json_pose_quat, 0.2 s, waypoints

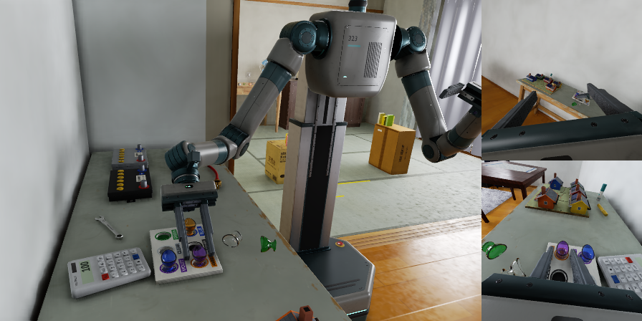R 569 -693 29, 83 0 -55, 1 -100 0, 42. L 568 0 328, 38 -92 -7, -83 -37 43, 128. Camera 1162 -811 443, -90 31 -32, 31 95 4
{"right": {"position": [0.569, -0.693, 0.029], "rotation": [0.000, -0.882, -0.003, -0.472], "gripper": 0.042}, "left": {"position": [0.568, 0.000, 0.328], "rotation": [0.494, 0.682, -0.266, 0.469], "gripper": 0.128}}

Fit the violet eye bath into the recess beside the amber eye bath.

{"right": {"position": [0.569, -0.693, 0.030], "rotation": [-0.002, -0.881, -0.005, -0.473], "gripper": 0.039}, "left": {"position": [0.568, -0.001, 0.327]}}
